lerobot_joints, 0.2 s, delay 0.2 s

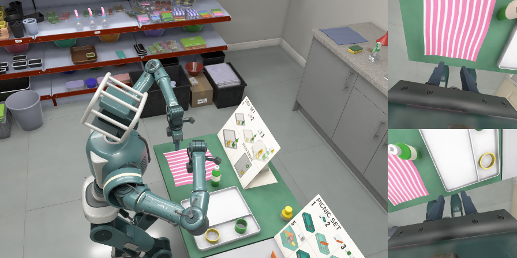R joints 102 47 -78 122 -72 103 -101, 350 -159 214, 1 0 -100, 0 -100 0, 40. L joints 126 39 -110 130 -66 76 -96, 311 120 173, 0 -1 -100, 1 -100 1, 40. Torso joints 346. Base. Camera 83 -1092 1390, 19 72 -67, 97 -22 3
{"right_j1.pos": 101.6, "right_j2.pos": 46.6, "right_j3.pos": -77.9, "right_j4.pos": 122.4, "right_j5.pos": -72.4, "right_j6.pos": 102.7, "right_j7.pos": -101.5, "right_grip.pos": 36, "left_j1.pos": 126.2, "left_j2.pos": 39.5, "left_j3.pos": -109.8, "left_j4.pos": 130.3, "left_j5.pos": -65.9, "left_j6.pos": 75.9, "left_j7.pos": -96.4, "left_grip.pos": 36, "t1.pos": 345.6, "forward.pos": 0.0, "left.pos": 0.0, "turn_left.pos": 0.0}

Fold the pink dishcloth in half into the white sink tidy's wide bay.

{"right_j1.pos": 101.7, "right_j2.pos": 46.6, "right_j3.pos": -77.9, "right_j4.pos": 122.5, "right_j5.pos": -72.4, "right_j6.pos": 102.7, "right_j7.pos": -101.4, "right_grip.pos": 36, "left_j1.pos": 126.2, "left_j2.pos": 39.5, "left_j3.pos": -109.8, "left_j4.pos": 130.4, "left_j5.pos": -65.8, "left_j6.pos": 75.9, "left_j7.pos": -96.4, "left_grip.pos": 36, "t1.pos": 345.6, "forward.pos": 23.6, "left.pos": -17.5, "turn_left.pos": 4.3}
